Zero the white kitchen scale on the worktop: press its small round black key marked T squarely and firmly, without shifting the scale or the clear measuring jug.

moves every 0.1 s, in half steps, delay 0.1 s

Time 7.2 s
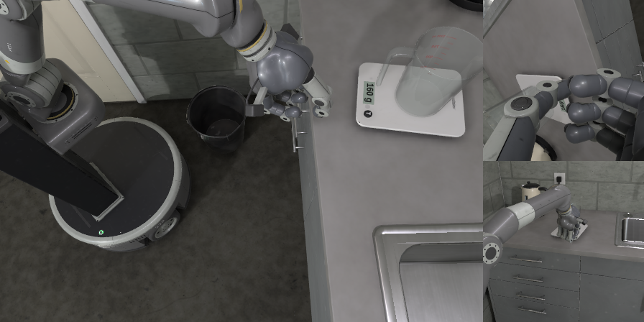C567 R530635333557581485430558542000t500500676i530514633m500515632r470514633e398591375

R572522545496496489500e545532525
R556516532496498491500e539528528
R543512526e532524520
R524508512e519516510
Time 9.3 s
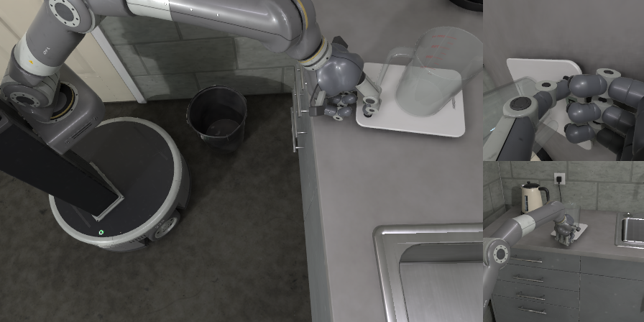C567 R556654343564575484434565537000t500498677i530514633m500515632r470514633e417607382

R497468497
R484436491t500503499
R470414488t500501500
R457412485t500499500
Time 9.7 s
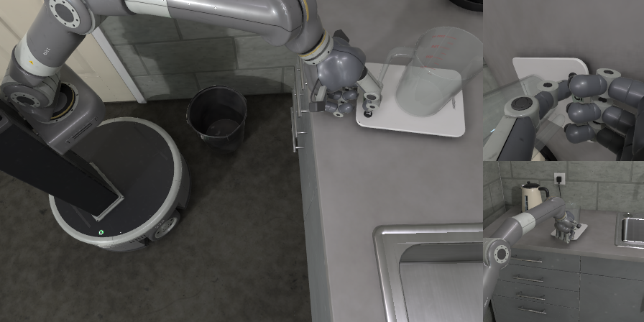C567 R555648342563576484433564538000t500501676i530514633m500515632r470514633e417607381

R450420481t500499500
R441426476
R437432476
R439446477
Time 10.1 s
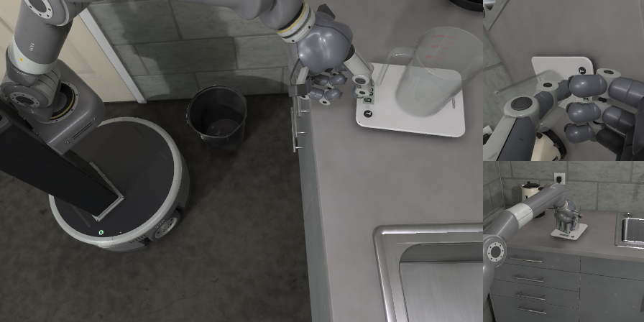C567 R544630338564575484433564538000t500500676i530514633m500515632r470514633e408599380

R447458480
R461470483
R474482489
R487492494
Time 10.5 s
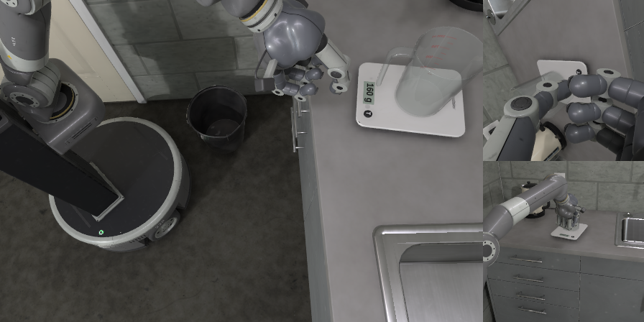C567 R532619334564575484433564538000t500500676i530514633m500515632r470514633e399592380

hold
hold
hold
hold
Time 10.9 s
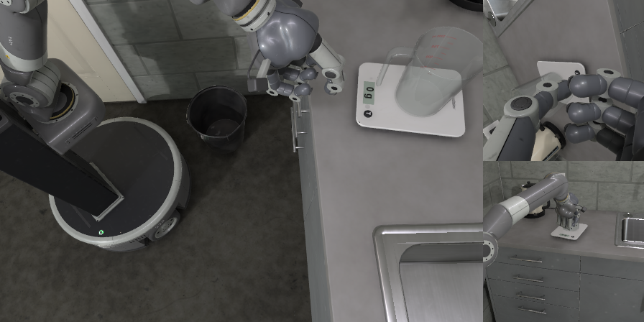C567 R530619333563576484433564538000t500500676i530514633m500515632r470514633e398591380

hold
hold
hold
hold
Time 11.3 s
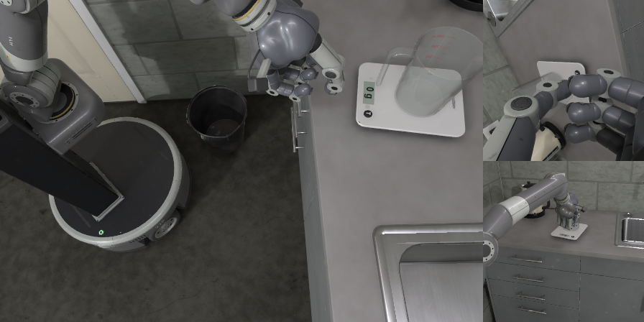C567 R531619333563576484433564538000t500500676i530514633m500515632r470514633e398591380

hold
hold
hold
hold
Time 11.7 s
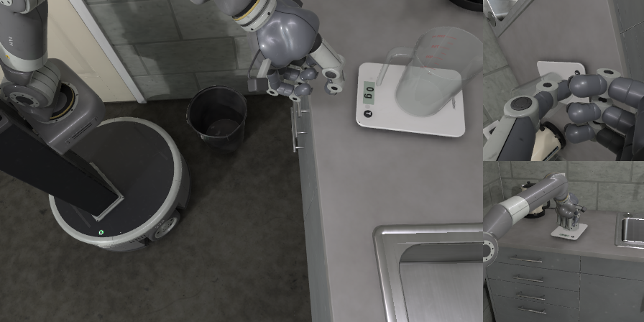C567 R531619333563576484433564538000t500500676i530514633m500515632r470514633e398591380

done
